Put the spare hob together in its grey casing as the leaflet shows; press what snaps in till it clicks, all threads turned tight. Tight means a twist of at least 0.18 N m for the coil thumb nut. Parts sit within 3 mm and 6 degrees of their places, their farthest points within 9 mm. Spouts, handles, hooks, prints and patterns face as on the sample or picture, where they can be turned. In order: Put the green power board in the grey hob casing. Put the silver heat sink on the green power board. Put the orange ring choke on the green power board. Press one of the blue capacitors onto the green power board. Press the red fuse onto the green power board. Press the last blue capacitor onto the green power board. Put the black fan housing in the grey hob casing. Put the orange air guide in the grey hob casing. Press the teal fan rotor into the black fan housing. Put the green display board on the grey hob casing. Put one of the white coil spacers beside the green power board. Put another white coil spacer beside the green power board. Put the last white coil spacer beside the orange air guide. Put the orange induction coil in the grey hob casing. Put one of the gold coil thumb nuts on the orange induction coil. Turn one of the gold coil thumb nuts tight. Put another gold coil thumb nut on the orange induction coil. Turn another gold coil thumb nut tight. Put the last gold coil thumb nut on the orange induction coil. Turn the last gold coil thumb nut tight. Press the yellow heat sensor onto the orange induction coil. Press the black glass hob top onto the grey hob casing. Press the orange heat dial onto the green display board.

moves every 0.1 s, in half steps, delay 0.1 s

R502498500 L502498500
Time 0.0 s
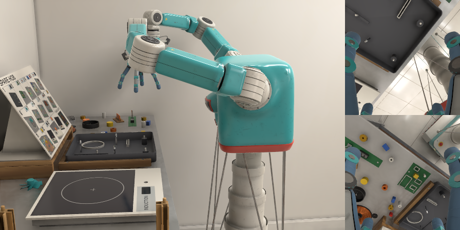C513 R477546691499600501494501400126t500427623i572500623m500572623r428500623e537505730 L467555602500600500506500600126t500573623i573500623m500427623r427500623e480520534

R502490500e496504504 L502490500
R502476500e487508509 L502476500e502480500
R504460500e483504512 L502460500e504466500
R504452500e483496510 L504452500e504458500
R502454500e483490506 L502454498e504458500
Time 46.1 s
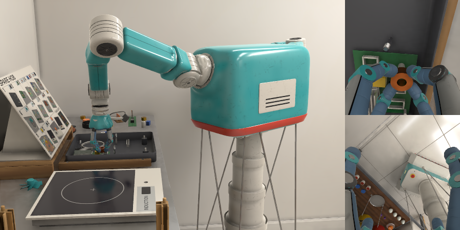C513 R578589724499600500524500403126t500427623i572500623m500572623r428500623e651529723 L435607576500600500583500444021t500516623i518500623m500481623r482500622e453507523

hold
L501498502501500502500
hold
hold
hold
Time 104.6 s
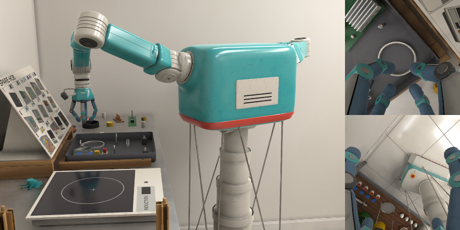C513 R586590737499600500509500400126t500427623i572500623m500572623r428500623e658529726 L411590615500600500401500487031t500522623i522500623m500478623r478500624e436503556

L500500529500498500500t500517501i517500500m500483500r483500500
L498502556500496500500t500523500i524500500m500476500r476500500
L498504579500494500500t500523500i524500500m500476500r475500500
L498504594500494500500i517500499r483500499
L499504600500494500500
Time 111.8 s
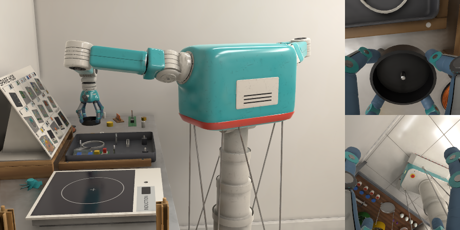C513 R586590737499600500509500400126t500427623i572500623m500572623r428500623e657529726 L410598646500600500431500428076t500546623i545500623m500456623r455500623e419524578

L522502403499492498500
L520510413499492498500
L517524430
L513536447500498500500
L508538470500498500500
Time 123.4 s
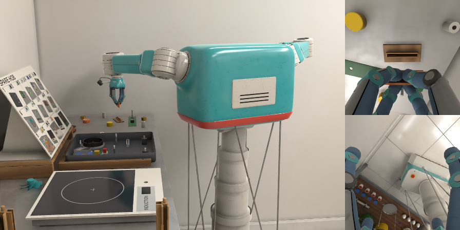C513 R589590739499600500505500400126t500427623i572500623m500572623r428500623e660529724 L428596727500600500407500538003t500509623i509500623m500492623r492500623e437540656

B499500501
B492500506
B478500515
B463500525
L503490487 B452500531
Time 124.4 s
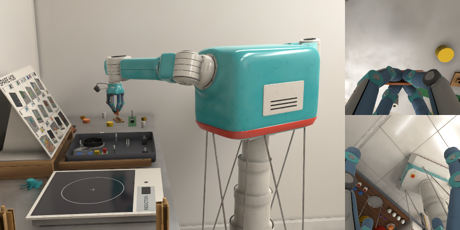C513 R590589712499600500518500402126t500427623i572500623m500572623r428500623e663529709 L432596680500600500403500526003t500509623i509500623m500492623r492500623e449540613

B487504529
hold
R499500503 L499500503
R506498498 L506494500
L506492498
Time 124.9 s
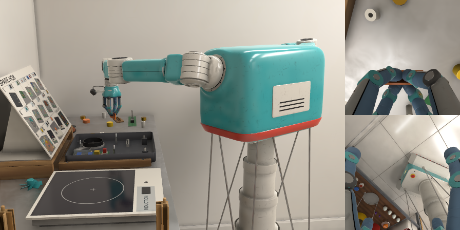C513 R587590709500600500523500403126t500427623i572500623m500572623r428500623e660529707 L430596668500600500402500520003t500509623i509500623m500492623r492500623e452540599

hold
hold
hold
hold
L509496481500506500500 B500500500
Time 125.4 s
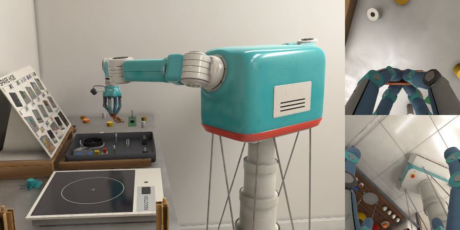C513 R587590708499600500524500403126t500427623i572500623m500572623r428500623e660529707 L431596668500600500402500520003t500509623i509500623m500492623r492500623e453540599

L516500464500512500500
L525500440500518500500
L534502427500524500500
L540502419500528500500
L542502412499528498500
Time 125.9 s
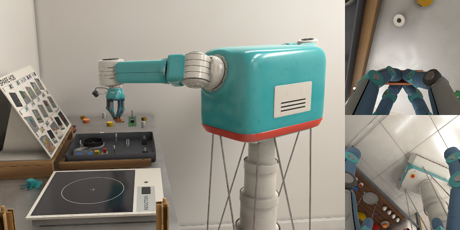C513 R587590708499600500524500403126t500427623i572500623m500572623r428500623e660529707 L437597654499600500406499535003t500509623i509500623m500492623r492500623e446540585

L542502412499530498500
L542502412499530498500
R502498499 L541504416500526500500
L539508421500522500500
L533514431499518498500
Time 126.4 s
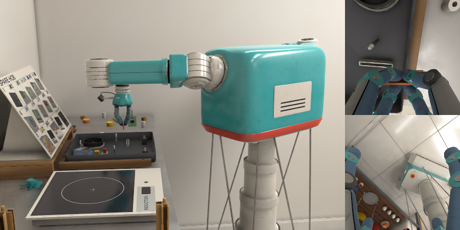C513 R587590708499600500524500403126t500427623i572500623m500572623r428500623e660529707 L448599631499600500418499558003t500509623i509500623m500492623r492500623e440538562

L527520444499514498500
L517526466
L508528485
L503518495
hold
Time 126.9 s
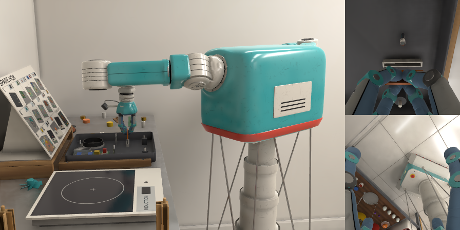C513 R587590708499600500524500403126t500427623i572500623m500572623r428500623e660529707 L452605621500600499423500564003t500509623i509500623m500492623r492500623e439538552

hold
hold
L499508498499498498500
L497520499501496497500
L497522499
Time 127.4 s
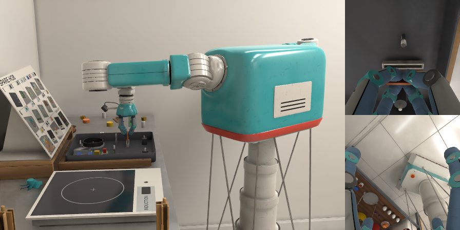C513 R587590708499600500524500403126t500427623i572500623m500572623r428500623e660529707 L452607621501600499423501563003t500509623i509500623m500492623r492500623e439539552

L499518498
L502516499
L502516499
hold
L499500498
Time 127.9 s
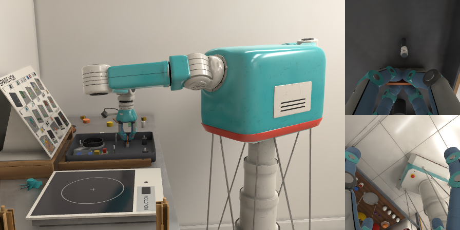C513 R587590708499600500524500403126t500427623i572500623m500572623r428500623e660529707 L452613621501600500422501563003t500509623i509500623m500492623r492500623e440542552

hold
hold
Lt500491495i486500492m501514492r514500492
Lt500497498i495500497m500505497r505500497
L501498497t500501500i501500500m500499500r499500500
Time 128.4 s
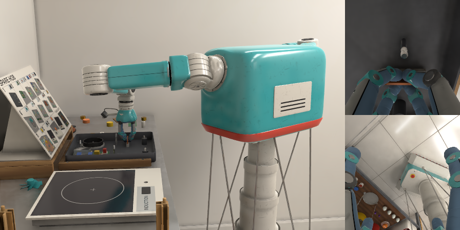C513 R587590708499600500524500403126t500427623i572500623m500572623r428500623e660529707 L452613621501600500422501563004t500509623i509500623m500492623r492500623e440542552

Lt500502500i502500500m500498500r498500500
Lt500503500i503500500m500497500r497500500
Lt500504500i504500500m500496500r496500500
Lt500513500i513500500m500486500r487500500
Lt500511500i514500500m500485500r487500500
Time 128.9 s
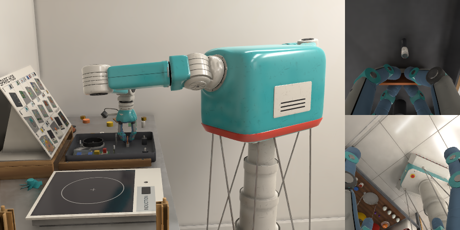C513 R587590708499600500524500403126t500427623i572500623m500572623r428500623e660529707 L452613621501600500422501563013t500514623i513500623m500488623r487500623e440542552

Lt500507500i509500500m500489500r491500500
Li503500500m500496500
L500496500m500501500
Lm500501500
L500492500
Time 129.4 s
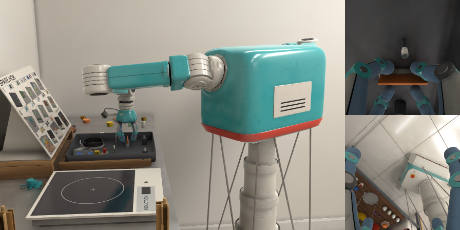C513 R587590708499600500524500403126t500427623i572500623m500572623r428500623e660529707 L452613621501600500422501563033t500523623i523500623m500476623r477500623e440542552

L502478499
L501462496
L497444490
L492430480
L483430453
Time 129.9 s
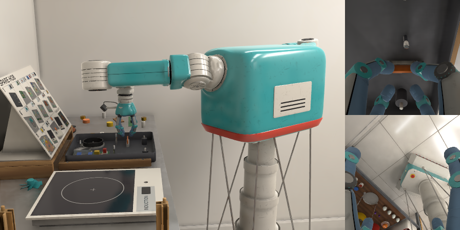C513 R587590708499600500524500403126t500427623i572500623m500572623r428500623e660529707 L451604620501600500422500563033t500523623i523500623m500476623r477500623e439539550

L476444428500498500500
L468466409
L465486400
L461494395
L461498395
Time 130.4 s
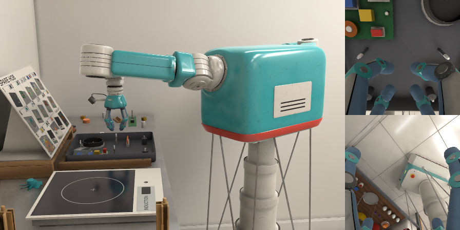C513 R587590708499600500524500403126t500427623i572500623m500572623r428500623e660529707 L444594598500600500422500562033t500523623i523500623m500476623r477500623e444525530

L463498394
L463498394
L462498397500498500500
L462498397
L461498395e548460464
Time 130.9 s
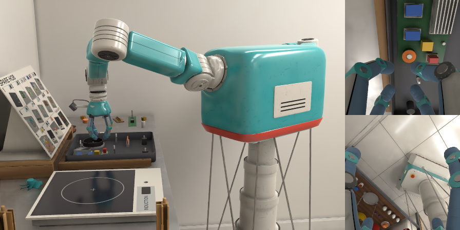C513 R587590708499600500524500403126t500427623i572500623m500572623r428500623e660529707 L433594570500600501421500562033t500523623i523500623m500476623r477500623e457509512

L461498395
L462498397
L461498395
L456498398498500501500
L448498405
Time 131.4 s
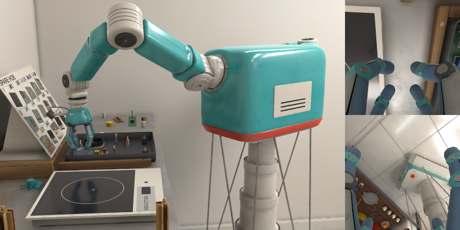C513 R587590708499600500524500403126t500427623i572500623m500572623r428500623e660529707 L423594542500600501421500561033t500523623i523500623m500476623r477500623e469500505

L436500415
L425500427500498500500
L424498452
L426498479
L425502496
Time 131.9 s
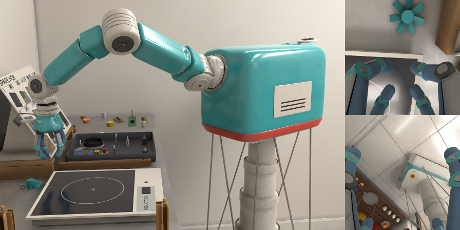C513 R587590708499600500524500403126t500427623i572500623m500572623r428500623e660529707 L404594523500600500420500560033t500523623i523500623m500476623r477500623e465504506

L424506505
L437514505
L455520503
L477514501
hold
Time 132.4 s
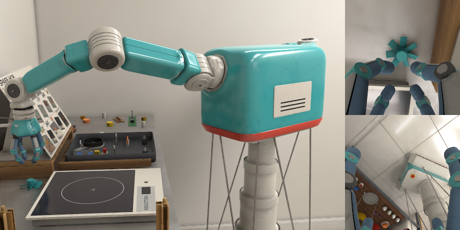C513 R587590708499600500524500403126t500427623i572500623m500572623r428500623e660529707 L388597524501600500420500561033t500523623i523500623m500476623r477500623e454515513

hold
hold
L500498500
hold
L500506500
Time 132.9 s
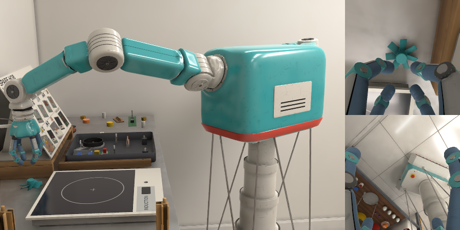C513 R587590708499600500524500403126t500427623i572500623m500572623r428500623e660529707 L388598524500600500420500561033t500523623i523500623m500476623r477500623e454516514

L501520497500498500500
L503538497500496500500
L503550497500494500500
L501550497
L501544497
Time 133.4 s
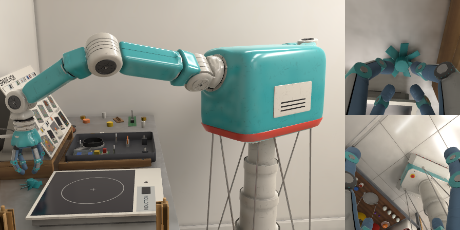C513 R587590708499600500524500403126t500427623i572500623m500572623r428500623e660529707 L388607524500600500419500558033t500523623i523500623m500476623r477500623e452519515

L502536499
L502526499
L501514497
L501504497
hold
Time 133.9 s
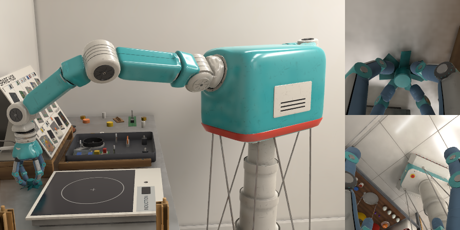C513 R587590708499600500524500403126t500427623i572500623m500572623r428500623e660529707 L388614524500600500419500558033t500523623i523500623m500476623r477500623e450524517

hold
Lt500495500i496500500m500505500r505500500
hold
Lt500495500i496500500m500505500
Lt500495500i496500500m500505500r505500500
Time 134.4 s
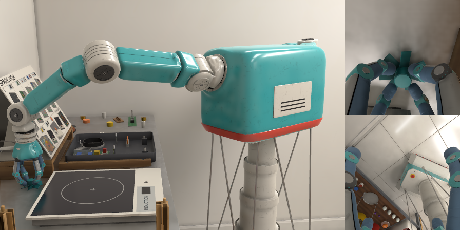C513 R587590708499600500524500403126t500427623i572500623m500572623r428500623e660529707 L388614524500600500419500558025t500519623i520500623m500480623r480500623e450524517

Lt500495500i496500500m500505500r505500500
Lt500495500i495500500m500505500r505500500
Lt500500499i495500500m500500499r505500500
Lt500496498i496500498m500506497r505500498
Lt500489494i487500493m500516492r514500492
Lt500483490i478500486m500524486r523500485
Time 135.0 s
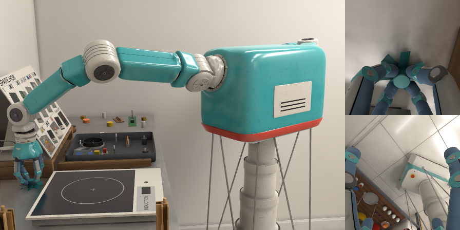C513 R587590708499600500524500403126t500427623i572500623m500572623r428500623e660529707 L388614524500600500419500558018t500515623i516500623m500483623r485500624e450524517

Lt500482489i475500484m500526484r525500483
Li476500485r524500485
Lt500483490
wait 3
L500498500
hold
hold
L500482500
L502466499
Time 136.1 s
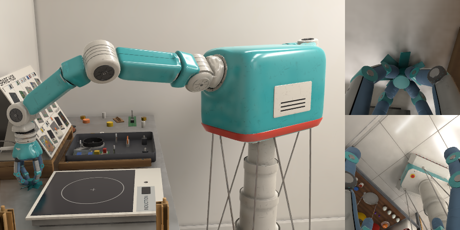C513 R587590708499600500524500403126t500427623i572500623m500572623r428500623e660529707 L388614524500600500419500558015t500514622i515500622m500485623r486500622e450524517

L517448501
L535442504
L561450508
L586466513
L598482514e552446465
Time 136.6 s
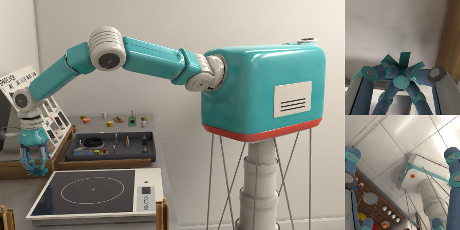C513 R587590708499600500524500403126t500427623i572500623m500572623r428500623e660529707 L395603525500600500419500558015t500514622i515500622m500485623r486500622e456513511

L601492517499502498500e551456468
L601496527
L595498537
L584498556502502499500
L569498573
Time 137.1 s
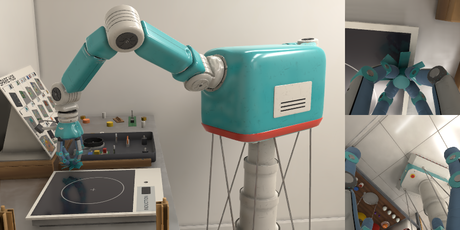C513 R587590708499600500524500403126t500427623i572500623m500572623r428500623e660529707 L422601532500600499419500559015t500514622i515500622m500485623r486500622e469501504

L544498589499502498500
L522498598499502498500
L500498602
L486498603502502499500
L479498601
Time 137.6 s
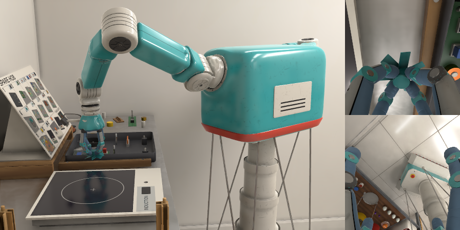C513 R587590708499600500524500403126t500427623i572500623m500572623r428500623e660529707 L431601555500600500420501560015t500514622i515500622m500485623r486500622e463504508

L476498599500502500500
L477498601500502500500
L477498601
L478498599500502500500
L477498601e461548577
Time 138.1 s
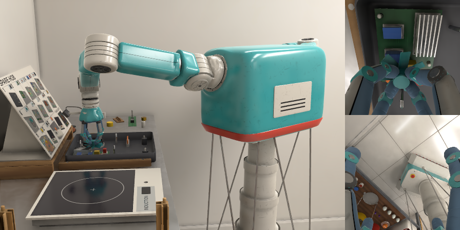C513 R587590708499600500524500403126t500427623i572500623m500572623r428500623e660529707 L425601583501600500421501562015t500514622i515500622m500485623r486500622e449521521

L478498599e467540583
L480496596501502502500e474544579
L481500588e481540579
L482504577
L488510556
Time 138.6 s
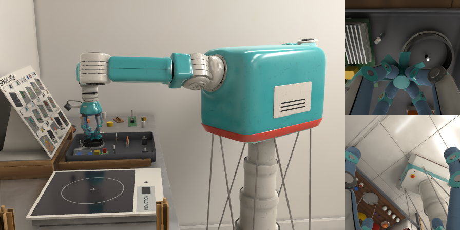C513 R587590708499600500524500403126t500427623i572500623m500572623r428500623e660529707 L419602609501600500422501563015t500514622i515500622m500485623r486500622e440533542

L495514531
L497510509t500483491i476500484m501525485
hold
hold
hold
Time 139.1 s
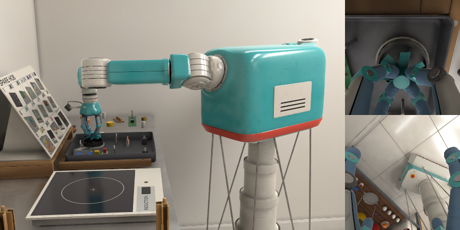C513 R587590708499600500524500403126t500427623i572500623m500572623r428500623e660529707 L417604618501600500422501563015t500514623i515500622m500485623r486500622e439537551

L502508499
L503516501
L503518501
L502514499
L501506497
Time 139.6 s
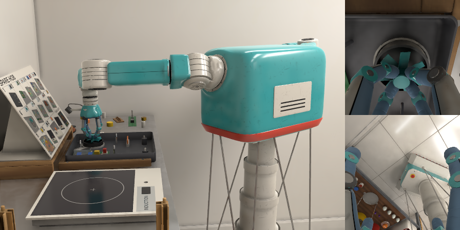C513 R587590708499600500524500403126t500427623i572500623m500572623r428500623e660529707 L417607618501600500422501563015t500514623i515500622m500485623r486500623e439538551

hold
hold
L502510499499502498500
L502522499
L502528499500500500500
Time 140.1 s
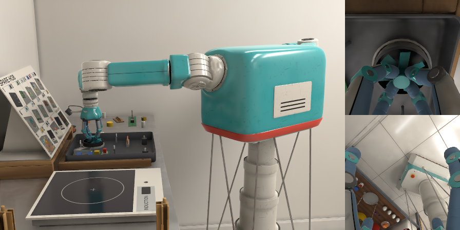C513 R587590708499600500524500403126t500427623i572500623m500572623r428500623e660529707 L417609618501600500422501563015t500514623i515500622m500485623r486500623e439539552

L501526497
L501534497
L501542497t500483490i477500486r524500485
L503540497
R494498502 L503540497
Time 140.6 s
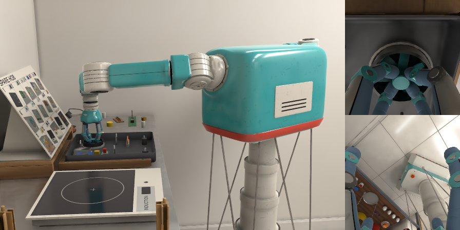C513 R588590708499600500524500403126t500427623i572500623m500572623r428500623e660529707 L417612618500600501422500563015t500513622i515500622m500484622r486500622e439541552

hold
hold
hold
L503542497
L503544497
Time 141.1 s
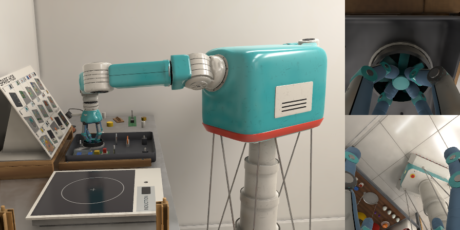C513 R588590708499600500524500403126t500427623i572500623m500572623r428500623e660529707 L417612618500600501422499563015t500513622i515500622m500484622r486500622e439541552

hold
hold
hold
L503530497
L503516497
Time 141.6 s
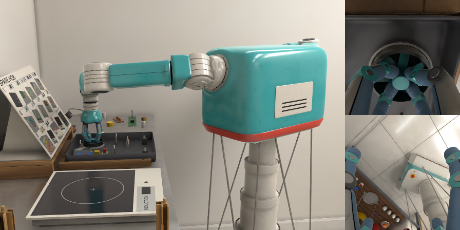C513 R588590708499600500524500403126t500427623i572500623m500572623r428500623e660529707 L417612618500600501422499563015t500513622i515500622m500484622r486500622e439541552

L503502497
L503492497
L503490497
hold
L502494499
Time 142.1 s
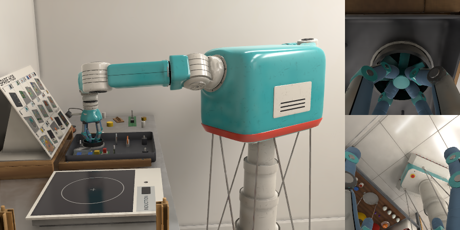C513 R587590708499600500524500403126t500427623i572500623m500572623r428500623e660529707 L417611618501600500422501563015t500513623i515500622m500485623r486500622e439540552

hold
hold
L502506499
L502514499
L501518497
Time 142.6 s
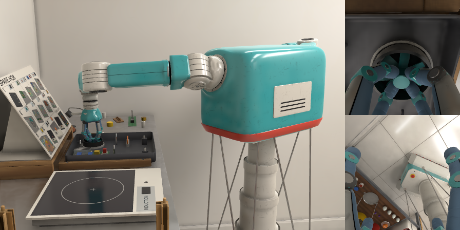C513 R587590708499600500524500403126t500427623i572500623m500572623r428500623e660529707 L417611618501600500422501563015t500514623i515500622m500485623r486500622e439540552

L501522497
L501522497499500498500
hold
hold
L503516497t500491496i487500494m500514494r513500494
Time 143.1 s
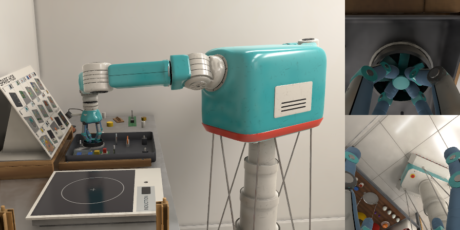C513 R587590708499600500524500403126t500427623i572500623m500572623r428500623e660529707 L417612618501600501422500563015t500513622i515500622m500484623r486500622e439541552

L503512497t500501500i499500500m500501500r501500500
L501508497t500501500i501500500m500499500r499500500
L501504497t500503500i502500500m500498500r498500500
L501500497t500504500i503500500m500497500r496500500
Lt500507501i505500500m500495500r493500500
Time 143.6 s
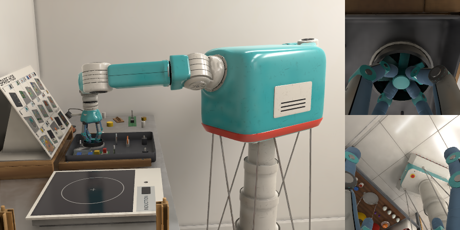C513 R587590708499600500524500403126t500427623i572500623m500572623r428500623e660529707 L417612618501600500422501563019t500515622i518500623m500482623r485500623e439541552

L501498497t500508501i506500500r492500500
L502496499t500508501i503500500r493500500
L500482500t500507501r497500501
L500464500t500505501i500500501r500500501
L499440498t500500501
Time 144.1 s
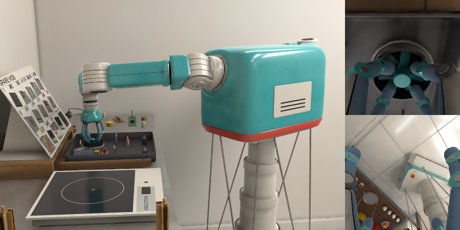C513 R587590708499600500524500403126t500427623i572500623m500572623r428500623e660529707 L417611618502600500422502563033t500524623i523500622m500478623r476500623e439540552

L499424498t500497500r501500500
L500412500
L500410500
L502424499501500502500
L499442498499500503500
